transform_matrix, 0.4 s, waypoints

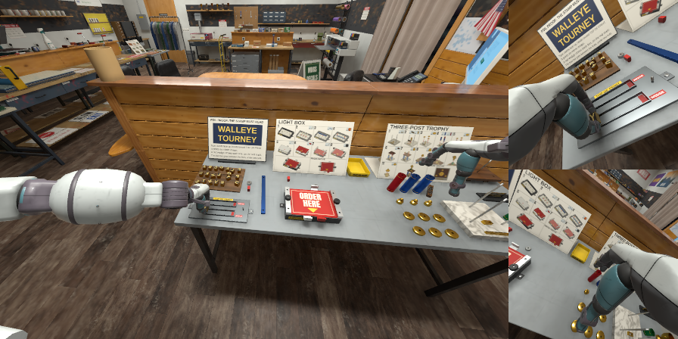R 620 -559 292, 0 0 -100, 100 0 0, 119, tips 21 -14 152, 30 130 154, 6 130 155. L 560 287 48, -1 0 -100, -100 -5 1, 8, tips 21 -39 153, 23 -78 155, 9 -56 79. Base. Head 7 42. Camera 133 10 689, 74 9 -67, 12 -99 0
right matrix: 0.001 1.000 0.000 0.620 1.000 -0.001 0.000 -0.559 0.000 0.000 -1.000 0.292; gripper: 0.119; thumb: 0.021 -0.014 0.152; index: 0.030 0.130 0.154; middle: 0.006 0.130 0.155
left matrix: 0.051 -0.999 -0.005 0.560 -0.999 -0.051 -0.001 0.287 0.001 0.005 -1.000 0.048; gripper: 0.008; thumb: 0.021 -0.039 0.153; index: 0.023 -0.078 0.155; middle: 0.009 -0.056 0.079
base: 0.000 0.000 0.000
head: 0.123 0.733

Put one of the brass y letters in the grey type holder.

left matrix: 0.052 -0.999 -0.005 0.560 -0.999 -0.052 0.000 0.289 0.000 0.005 -1.000 0.039; gripper: 0.000; thumb: 0.023 -0.053 0.149; index: 0.025 -0.064 0.151
